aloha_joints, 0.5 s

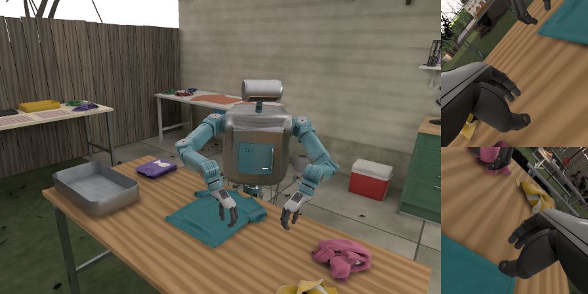R joints 86 28 -73 66 81 -57 -12, 662 -137 893, 0 0 -100, 70 71 0, 35, tips 15 22 124, 21 72 125, 4 72 125. L joints 73 21 -47 68 61 -70 -14, 657 119 893, 0 0 -100, -70 71 0, 36, tips 15 -22 124, 21 -73 125, 4 -72 125. Torso joints 245. Base. Camera 1657 -106 1576, -94 -6 -34, -7 100 2
[1.270, 0.361, -0.825, 1.185, 1.072, -1.228, -0.244, 0.37, 0.015, -0.022, 0.124, 0.021, -0.073, 0.125, 0.004, -0.072, 0.125, 1.493, 0.496, -1.274, 1.155, 1.414, -0.995, -0.208, 0.36, 0.015, 0.022, 0.124, 0.021, 0.072, 0.125, 0.004, 0.072, 0.125, 0.245, 0.000, 0.000, 0.000]

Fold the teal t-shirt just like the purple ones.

[1.168, 0.398, -0.859, 1.497, 0.979, -1.273, -0.025, 0.37, 0.015, -0.022, 0.124, 0.021, -0.072, 0.125, 0.004, -0.072, 0.125, 1.482, 0.456, -1.246, 1.012, 1.474, -0.997, -0.367, 0.28, 0.015, 0.028, 0.124, 0.021, 0.068, 0.125, 0.004, 0.068, 0.125, 0.245, 0.000, 0.000, 0.000]
